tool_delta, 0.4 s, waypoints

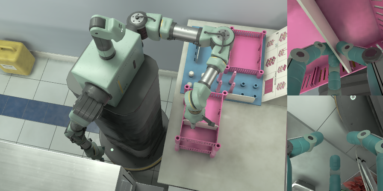R -452 1949 420, 1 100 8, 100 0 -1, 40, tips 0 -28 147, 24 14 147, -24 14 147. L 121 1343 438, 4 100 -5, -22 -4 -97, 3, tips 0 11 147, 7 -6 146, -7 -6 147. Base. Camera 2428, -8 92 39, 100 8 0

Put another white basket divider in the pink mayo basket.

R500500500499500500501t500500500m500500500 L511499470500500500527t500514499i514494500m487493500 B501499500
